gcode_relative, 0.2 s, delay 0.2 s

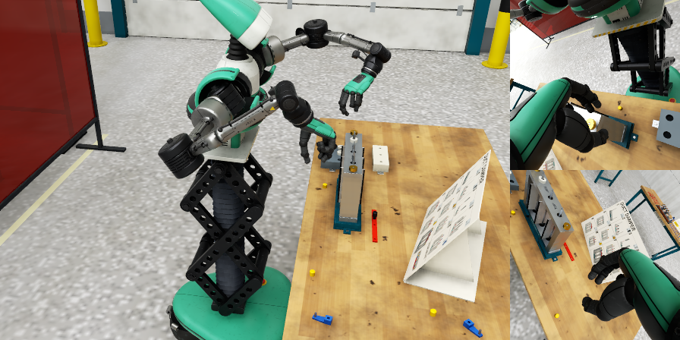R 313 -428 352, -2 -1 -100, 82 57 -2, 29, tips 16 25 124, 24 69 125, 7 69 125, -10 40 66, -21 39 59. L 403 109 277, 0 0 -100, 72 70 0, 36, tips 15 -21 124, 23 -72 125, 6 -72 126, -10 -40 66, -22 -39 59. Base. Camera 374 -1695 1012, -15 86 -49, 98 18 0

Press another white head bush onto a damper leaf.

T1 G91 G1 X0.0 Y0.0 Z0.0 A0.0 B0.0 C0.0 S29.4
T2 G91 G1 X-4.4 Y25.6 Z-37.2 A-0.1 B0.1 C-2.4 S36.6
